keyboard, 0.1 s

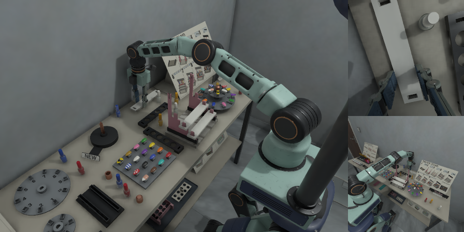R -170 767 1014, -3 100 2, 80 4 -60, 39. Base. Camera 796, 0 65 76, 100 0 0

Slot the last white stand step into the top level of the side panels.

> a1 r9 x8
